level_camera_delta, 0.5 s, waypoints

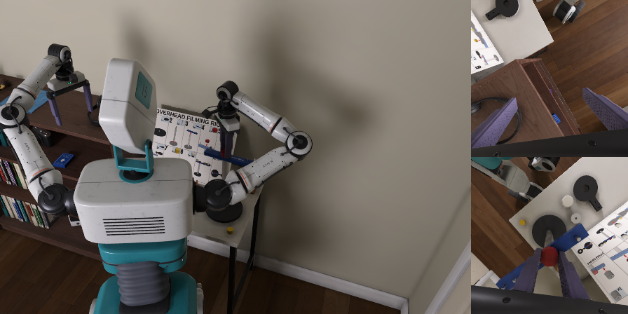R -3 897 1183, 0 100 0, -41 0 91, 33. L -606 841 1320, 0 100 0, -64 0 -77, 128. Base. Camera 1929, 2 61 79, 100 -4 0

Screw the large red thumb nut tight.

R500500500500584500468 L500500500500500500500 B500500500
